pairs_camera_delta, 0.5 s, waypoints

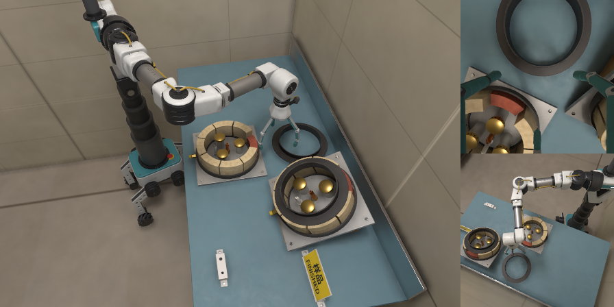R 192 -63 1271, 3 61 79, 10 78 -61, 148, tips 0 -81 199, 69 40 200, -69 40 199. Base. Camera 1086, -4 -62 -78

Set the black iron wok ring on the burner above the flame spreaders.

position x=+118 y=-51 z=+45 rotation rx=-0.6 ry=+1.2 rz=+0.9 grip=+2 thumb thumb_x=+0 thumb_y=-1 thumb_z=+0 index index_x=+1 index_y=+1 index_z=+0 middle middle_x=-1 middle_y=+1 middle_z=+0 | base forward=+0 left=+0 turn_left=+0.0
